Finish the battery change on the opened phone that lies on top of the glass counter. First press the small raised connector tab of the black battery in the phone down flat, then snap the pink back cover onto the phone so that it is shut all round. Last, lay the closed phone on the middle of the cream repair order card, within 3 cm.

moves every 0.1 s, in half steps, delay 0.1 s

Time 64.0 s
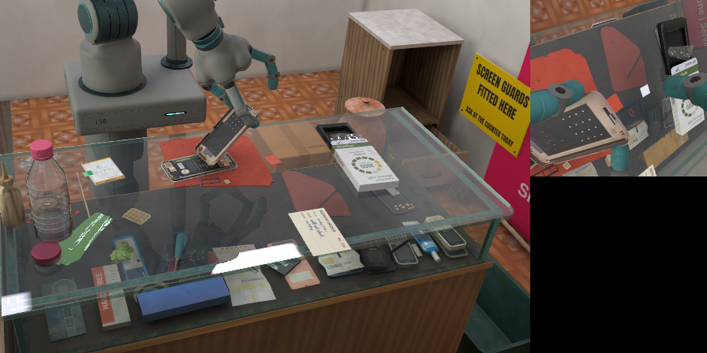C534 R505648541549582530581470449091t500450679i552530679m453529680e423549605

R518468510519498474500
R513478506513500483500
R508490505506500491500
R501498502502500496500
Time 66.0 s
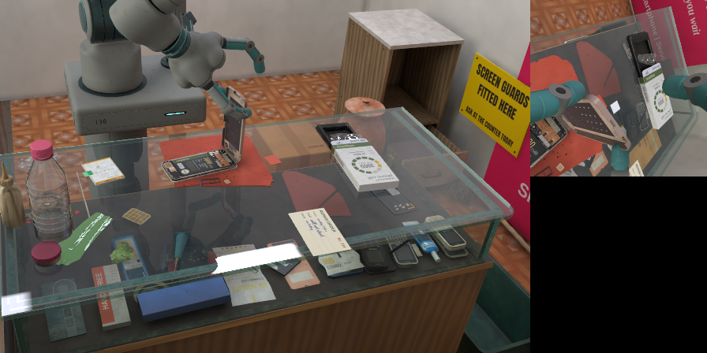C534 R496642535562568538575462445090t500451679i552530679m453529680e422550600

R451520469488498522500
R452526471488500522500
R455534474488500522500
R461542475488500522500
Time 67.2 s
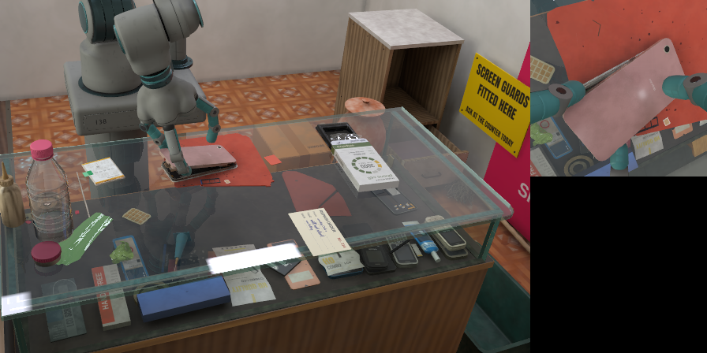C534 R471672520525596516587485454089t500451679i552530679m454528680e425552597

R500510500497500502500
hold
R500500500
hold
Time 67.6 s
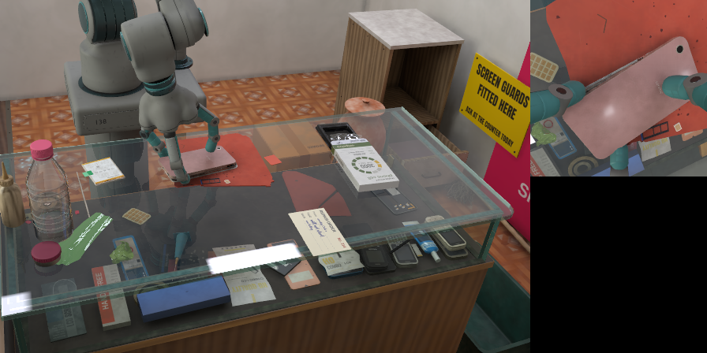C534 R471675520522596514588486454089t500451679i552530679m454527680e426552597

hold
R505498504
R507498507500498500500
R505500504
hold
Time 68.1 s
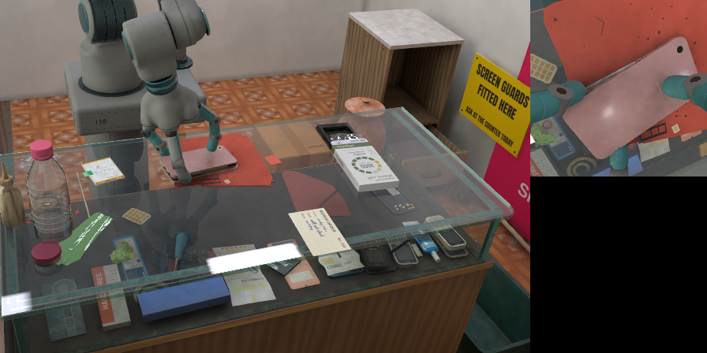C534 R472675521522596514588486454088t500451679i552530679m454527680e425552597

hold
R500500500
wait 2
Rt500501500m501498500
Rt500501500m500499500
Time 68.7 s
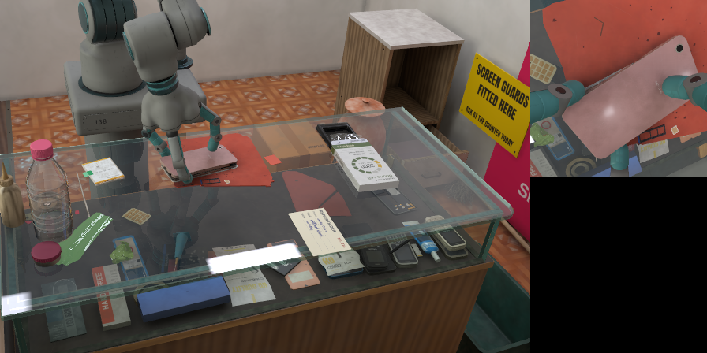C534 R472675521522596514588486454090t500450679i552530679m454528680e426552597

Rt500499500i502501500m498500500
Rt500497500i504502500m497501500
Rt500488499i508505500m492504499
Rt500487499i504503500m491503499
Rt500491499i499500500
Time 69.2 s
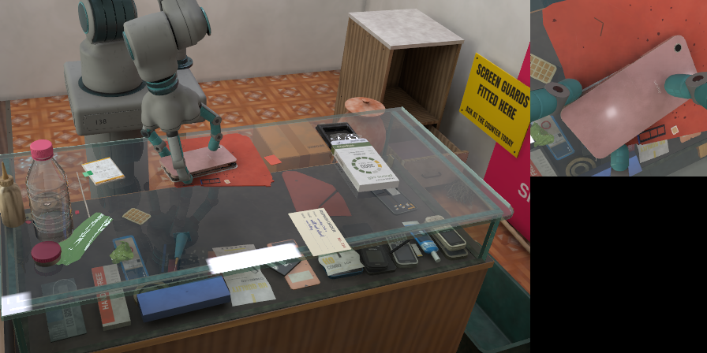C534 R472675521522596514588486454098t500445680i556532679m451530680e426552597

Rt500498500i496497500m494501499
Rt500502500i496497500
hold
R500496500m499500500
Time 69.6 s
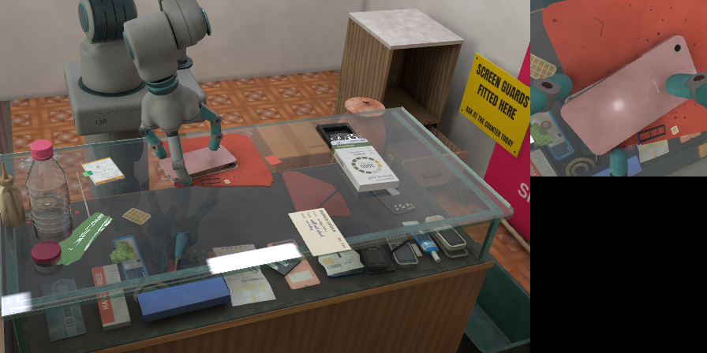C534 R472675521522596514588486454107t500437679i555532679m444532679e426552597

R500492500
R500486500m502499500
R500480500m503499500
R504480500499512506500
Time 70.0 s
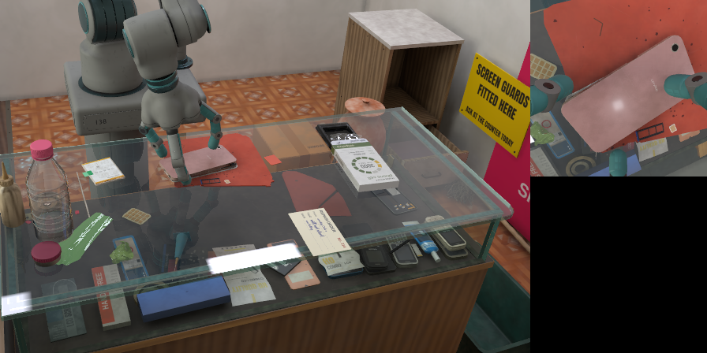C534 R472673521522596514588486454106t500438679i554531679m443532678e425552598

R516484499495530515500
R523486500494542520500
R525486499493548523500
R522490498494546520500
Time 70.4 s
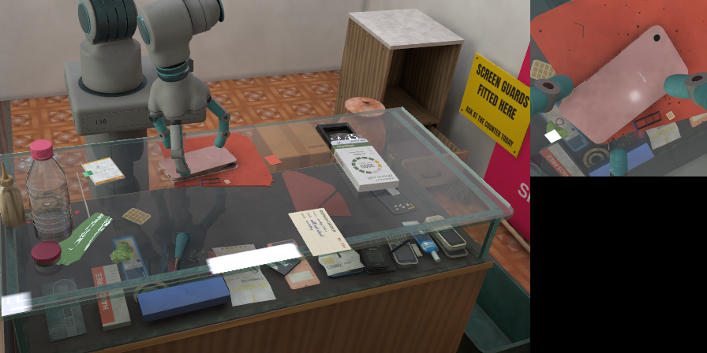C534 R475669520515599508578493438105t500438679i554531679m446531678e425551601

R518494498494540518500
R513498499495530515500
R512502500496518509500
R507504500498510504500
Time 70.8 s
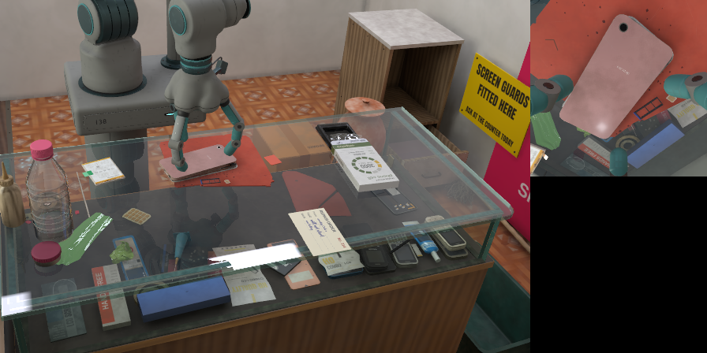C534 R479668520502600501556500417105t500438679i554531679m446531678e427551601

hold
hold
hold
R499514503502498499500
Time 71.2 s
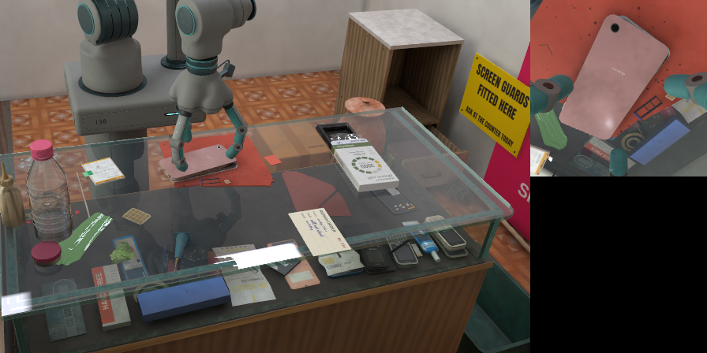C534 R480669520500600500552500415105t500438679i554531679m446531678e428551601

R497528507500496500500
R498526504
R500516500500500500500
R500510500
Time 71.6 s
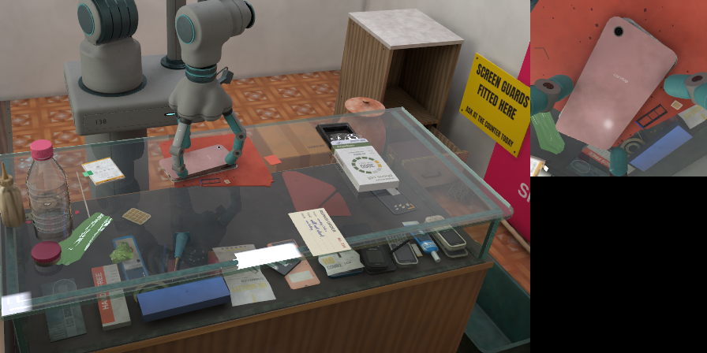C534 R479673520500600500554500416105t500438679i554531679m446531678e429552600

R498504501
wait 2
R500500500
hold
Rt500507500i496498500m504498500
hold
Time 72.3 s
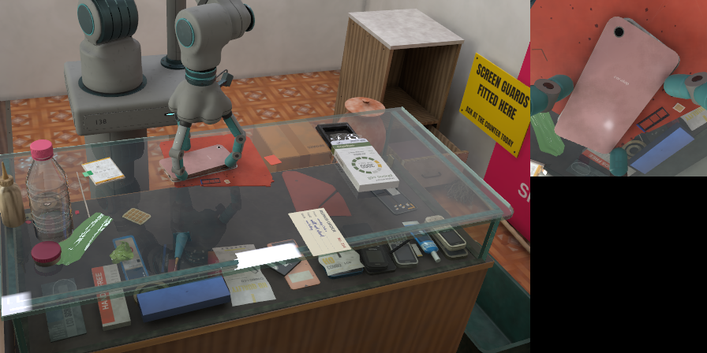C534 R479674520500600500554500416104t500438679i554531679m446531678e429552600

Rt500506500
Rt500506500
Rt500506500
Rt500506500
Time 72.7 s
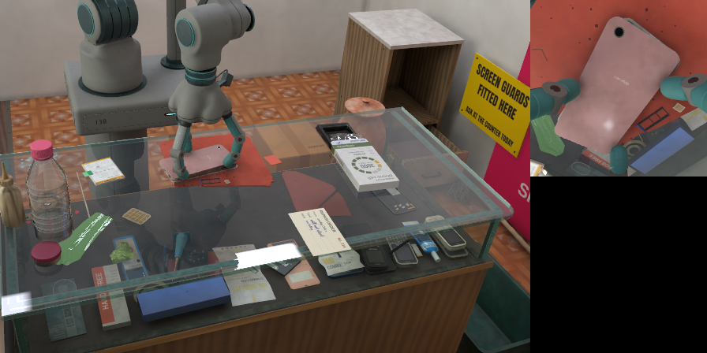C534 R479674520500600500554500416095t500445679i550529679m449529679e429552600

Rt500506500
Rt500506500
Rt500505500
Rt500506500i500499500m501499501
Rt500508499i500497500m501497501
Rt500508498i500496500m502496501
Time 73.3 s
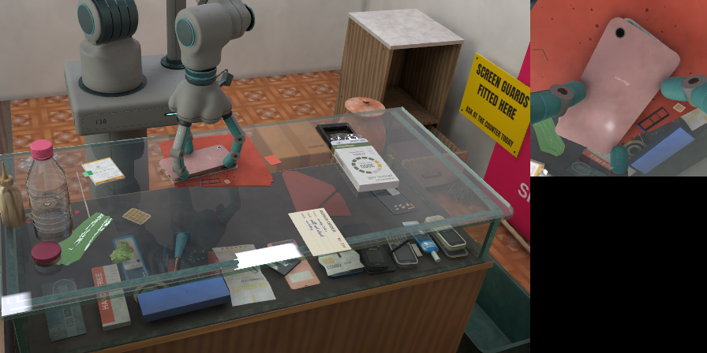C534 R479674520500600500554500416090t500452680i550530679m449530679e429552600

Ri499494499m502495500
Rm502494499
R500498500t500509497m501494499
R500496500
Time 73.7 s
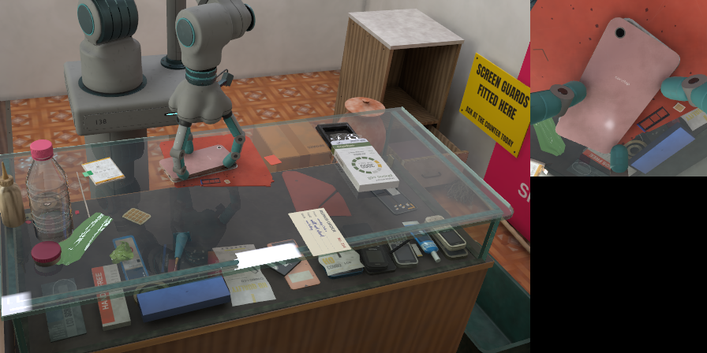C534 R479674520499600500553501416090t500452680i550530679m450530680e429552600

R500496496502508499500
R499498491504516500500
R500502493506510501500
R501506497
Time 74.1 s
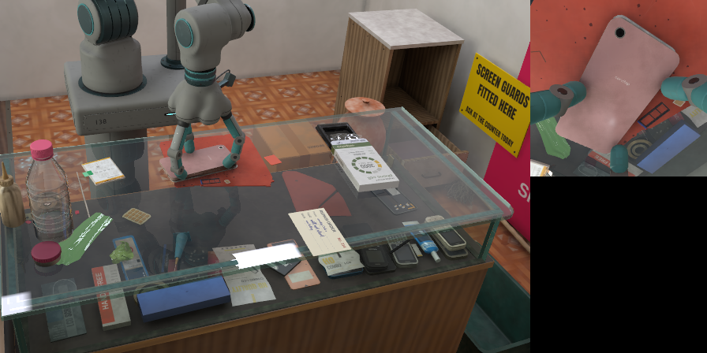C534 R479674519500600502547502412090t500452679i550530679m450530679e430552599

R501506502503500501500
R500502504
R500502507
R501502506
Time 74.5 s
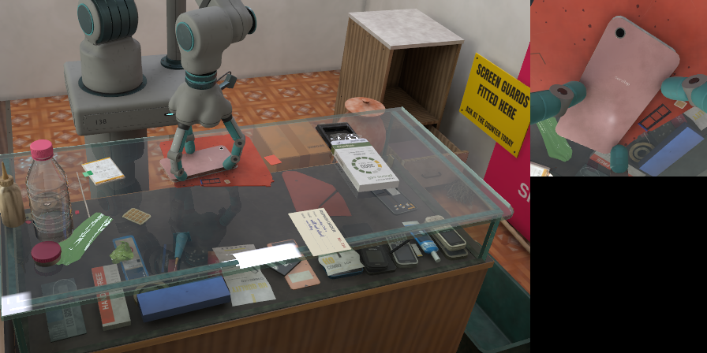C534 R479675520499600504547504412090t500452679i550530679m450530679e431553597

R500502504497500499500
R499502503494500499500
R498502501494500499500
R499500498
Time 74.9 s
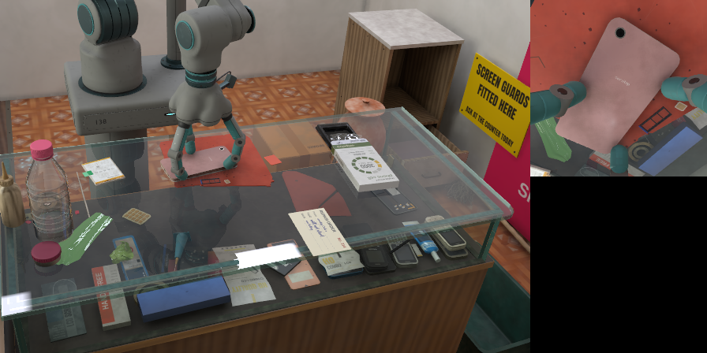C534 R479675521500600501547501412090t500452679i550530679m450530679e430552599

hold
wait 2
R499508498
R499516498
R500520500501500502500i499496500
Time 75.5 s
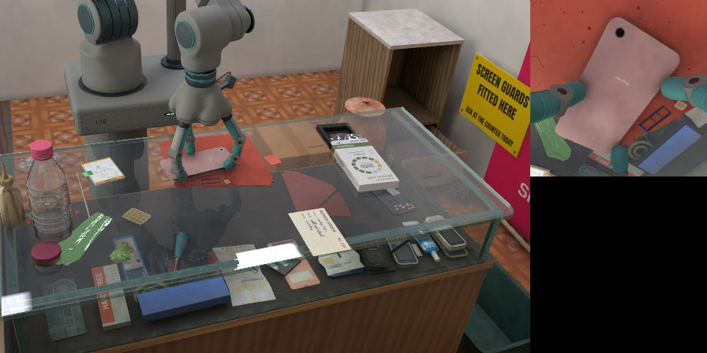C534 R479675520500600501547501412090t500452679i550530679m450530679e430552599

R500528500i499497500
R498530501t500507499
R498532501
R497534502
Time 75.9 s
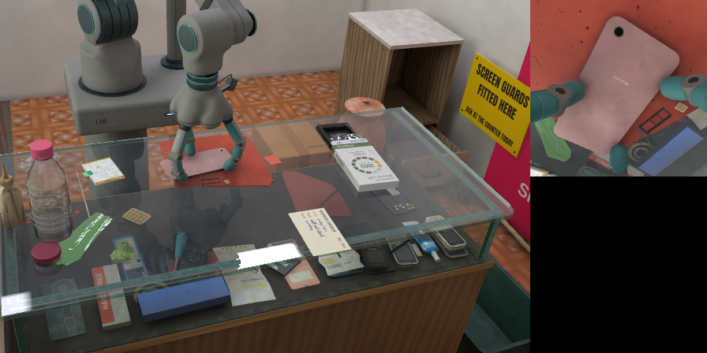C534 R479676520499600502547502412090t500451679i550529678m450529679e431553598

R497536502
hold
R496534505
R496524505
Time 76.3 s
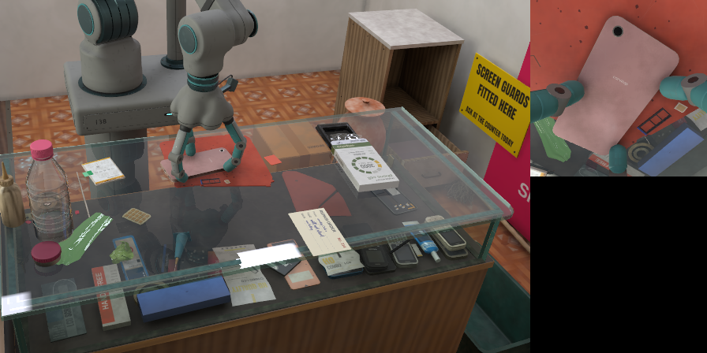C534 R480676520498600503547503412090t500450679i550528678m450528678e432553597

R496512505
R496504505495500496500
R497498502
R498498501
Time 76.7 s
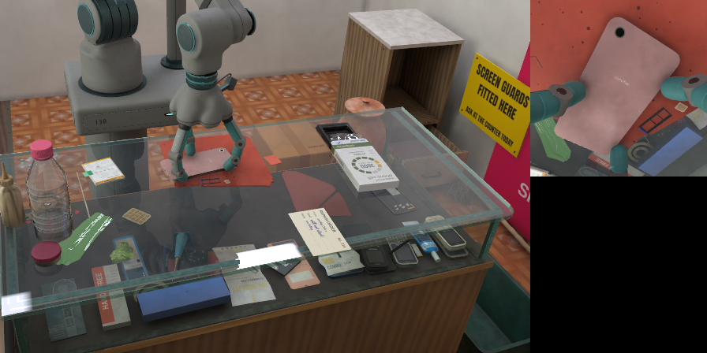C534 R479676520500600501547501412090t500452679i550530679m450530679e431553598

hold
Ri499497500m501495500
hold
Ri499498500m501496500
R500492500t500506499
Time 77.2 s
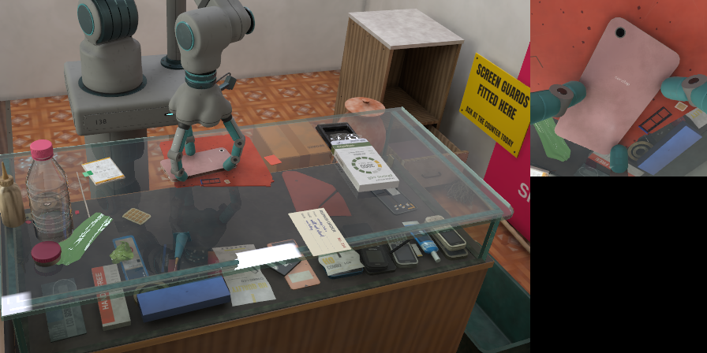C534 R479676520500600501547501412090t500452679i550530679m450530679e430552599

R502480499
R511452491498496501500
R524432483498490501500
R542446469500474500500
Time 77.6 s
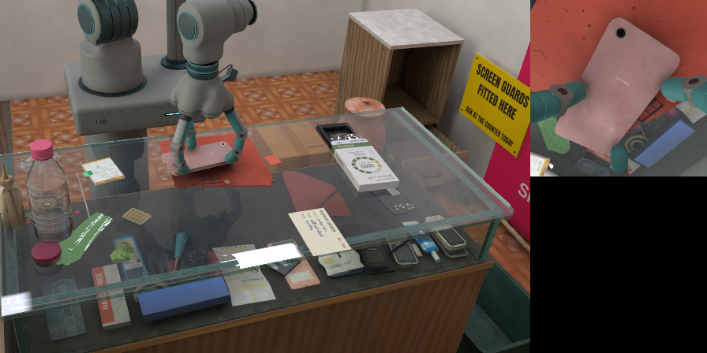C534 R480671520500600500548500413090t500452679i550531679m450530679e429552600

R559476459502458499500i500498500
R571494451502452499500
R575498446500452500500
R575500446500452500500
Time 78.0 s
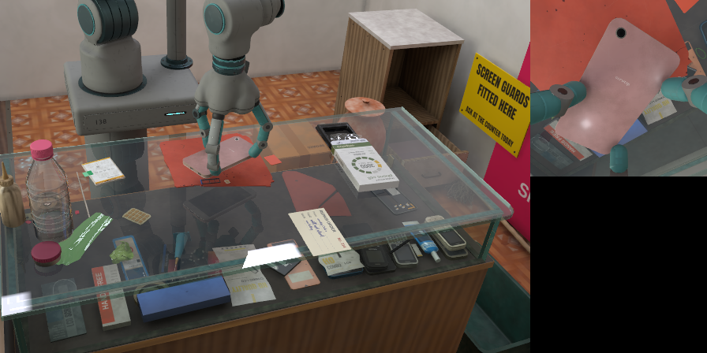C534 R495663509500600501574501433090t500452679i550531679m450530679e436554593

R577498445499452498500
R577500445499452498500
R578500447499452498500
R575500446499452498500
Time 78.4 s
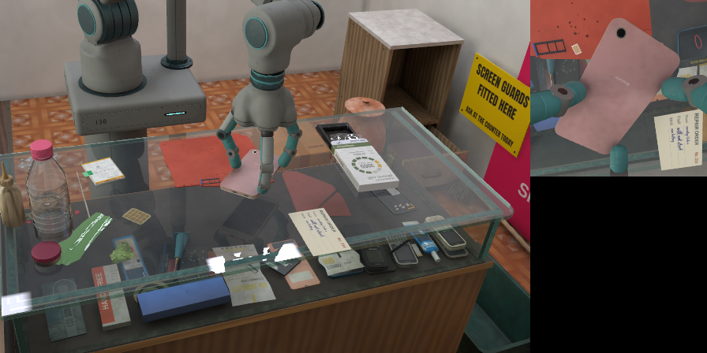C534 R512663497499600501594501465090t500452679i550531679m450530680e450562581

R575498446499452498500
R573500448499454498500
R571500451499456498500
R564504456499458498500
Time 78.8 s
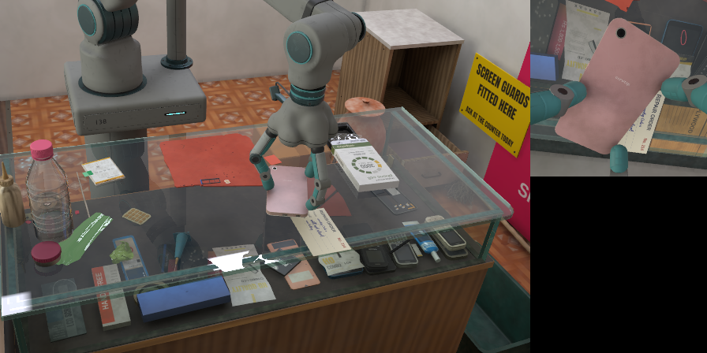C534 R528663485499600501600501502090t500452679i550531679m450530680e463575570

R557506460499460498500
R551514464499466498500
R539532471499478498500
R525544480499488498500
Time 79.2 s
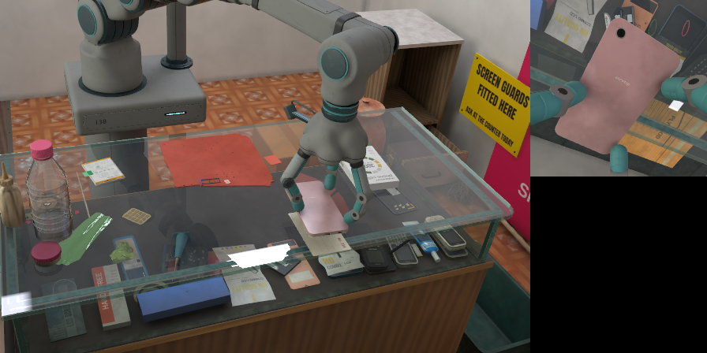C534 R541666477499600501595501530090t500452679i550531679m450530680e474593561

R513542490
R503530498
R500520500
R500510500
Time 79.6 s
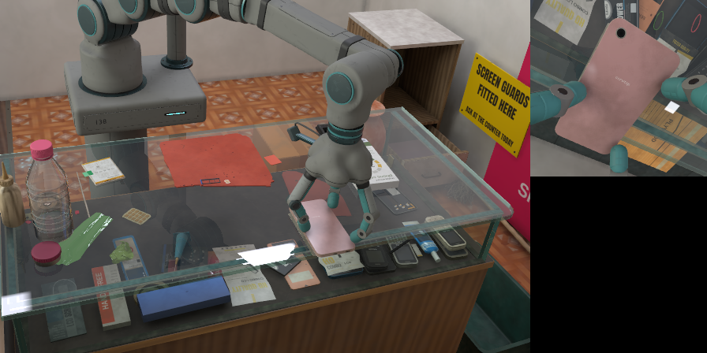C534 R543675475500600500594500533090t500452679i550531679m450530680e477600559

R498506501
hold
R500502500
hold
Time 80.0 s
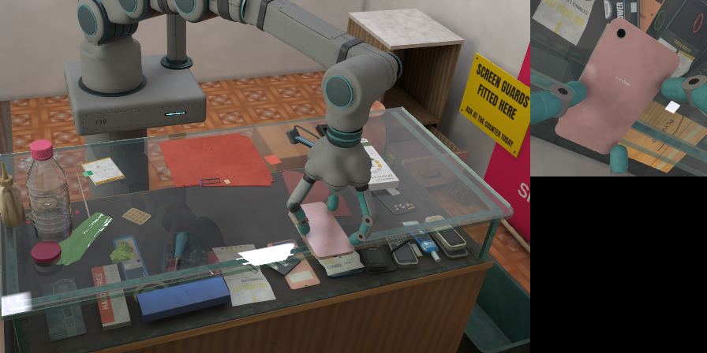C534 R543676475500600500594500533090t500452679i550531679m450530680e477600559

hold
Rt500505499
Rt500502500i500499500m500499500
R500500500t500499500i501500500m499500500
R500498500t500497500i503502500m497502500
R500494500t500495500i505503500m495503500
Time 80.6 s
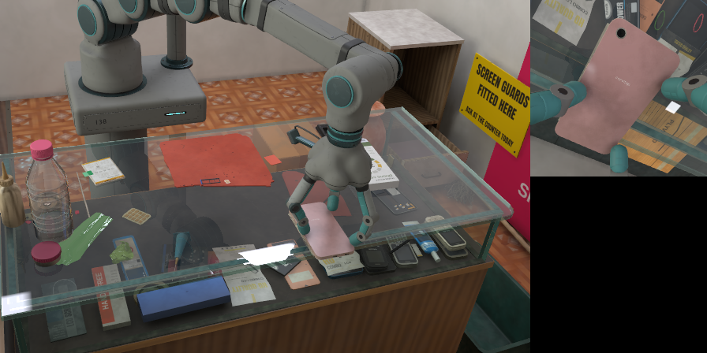C534 R543676475500600500594500533090t500452679i550531679m449530680e477600559

R500490500t500484500i507503500m494504500
R499484498t500487500i503500500m498501500
R498476501t500492500i499498500m501499500
R496452505t500499499m502498499
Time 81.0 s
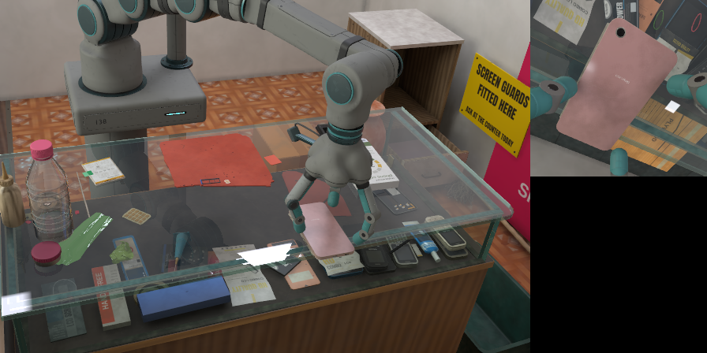C534 R543674475500600500594500533107t500439679i556533679m444533680e477600559

R494430509499498498500i498498500
R490436511494500494500
R489458512489500490500
R488464515485500488500e458408542
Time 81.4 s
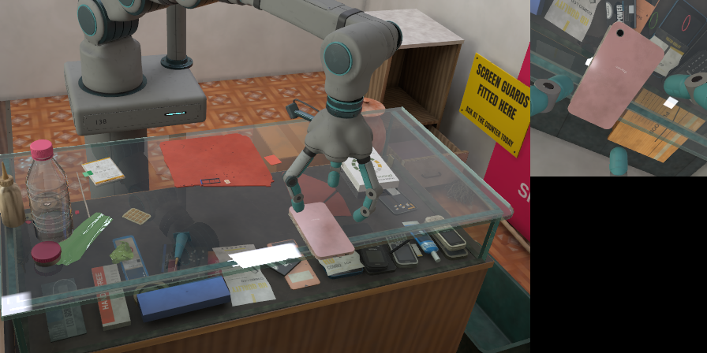C534 R542662476502600498594499533104t500438679i554531679m447531679e474591562

R483458518484500486500e452404548
R480454522483500484500e446410553
R479454523483500484500
R480456524484500486500
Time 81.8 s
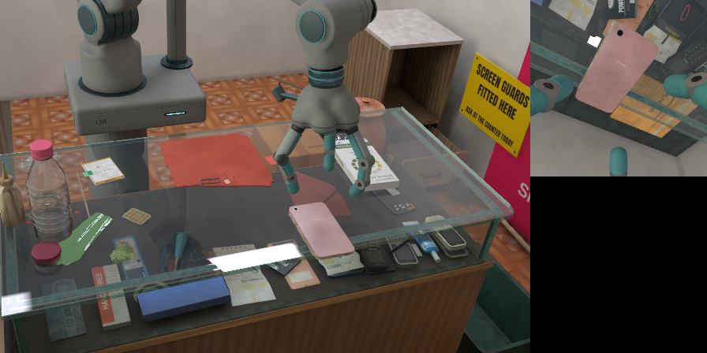C534 R539653480513598486594492534104t500438679i554531679m446531679e463571572

R482462520485500488500
R486472516490500492500
R492484510495500496500
R498494504497500499500
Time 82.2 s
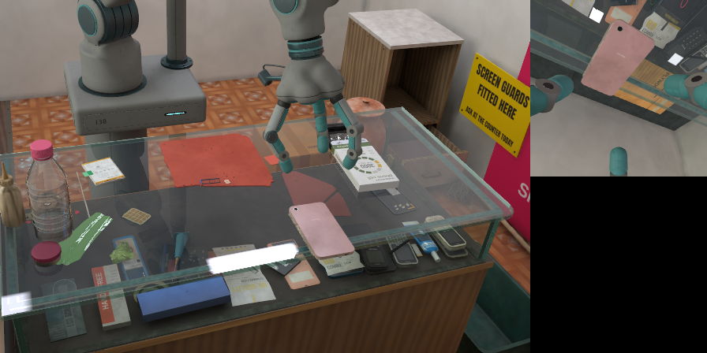C534 R535644484522594476593487535104t500438679i554531679m446531679e452560582

hold
hold
hold
hold
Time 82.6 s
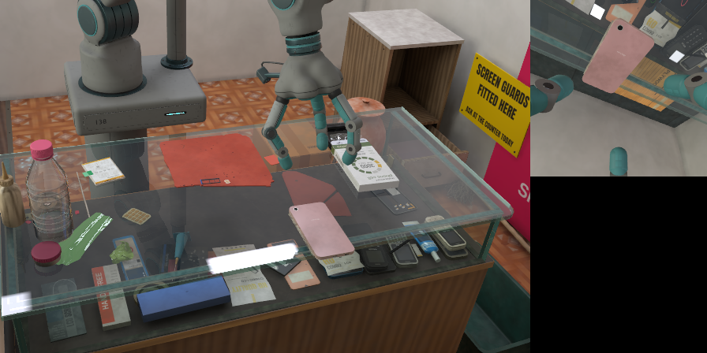C534 R535644484523594475593487535104t500438679i554531679m446531679e451559583

hold
hold
hold
hold
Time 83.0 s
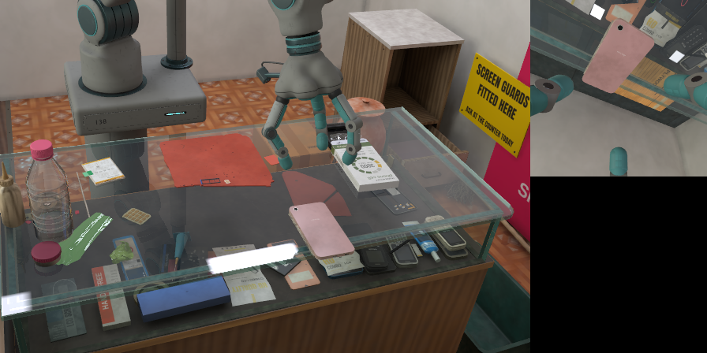C534 R535644484523594475593487535104t500438679i554531679m446531679e451559583

hold
hold
hold
hold
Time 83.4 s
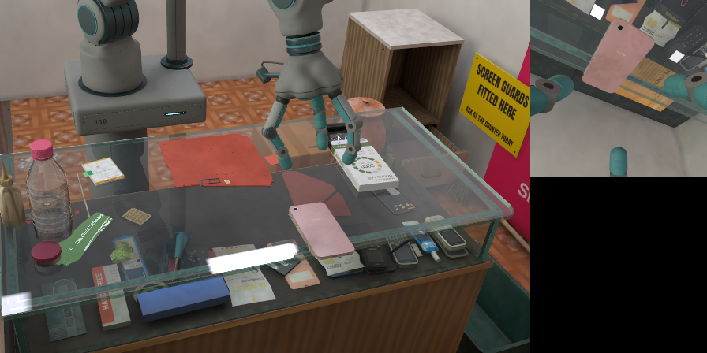C534 R535644484523594475593487535104t500438679i554531679m446531679e451559583

done
